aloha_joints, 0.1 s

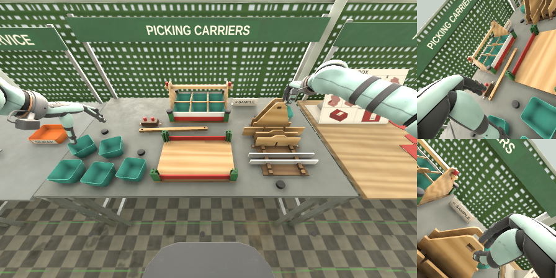R joints 78 69 -67 80 82 -56 53, 664 -335 226, 15 1 -99, 99 0 15, 15, tips 13 25 105, 18 53 106, 3 53 105. L joints 54 109 -44 120 115 -56 28, 442 360 273, -1 0 -100, -94 34 1, 81, tips 13 10 103, 18 -89 104, 3 -90 105. Torso joints 255. Base. Head 0 42. Camera 134 0 579, 66 0 -75, 0 -100 0
[0.946, 1.902, -0.775, 2.089, 2.000, -0.975, 0.492, 1.00, 0.013, 0.010, 0.103, 0.018, -0.089, 0.104, 0.003, -0.090, 0.105, 1.362, 1.208, -1.174, 1.394, 1.437, -0.986, 0.918, 0.19, 0.013, 0.025, 0.105, 0.018, 0.053, 0.106, 0.003, 0.053, 0.105, 0.255, 0.000, 0.000, 0.000, -0.001, 0.734]

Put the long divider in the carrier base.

[0.946, 1.902, -0.775, 2.088, 2.000, -0.975, 0.491, 1.00, 0.013, 0.010, 0.103, 0.018, -0.089, 0.104, 0.003, -0.090, 0.105, 1.270, 1.175, -1.181, 1.370, 1.321, -0.878, 0.931, 0.19, 0.013, 0.025, 0.105, 0.018, 0.053, 0.106, 0.003, 0.053, 0.105, 0.255, 0.000, 0.000, 0.000, -0.001, 0.734]
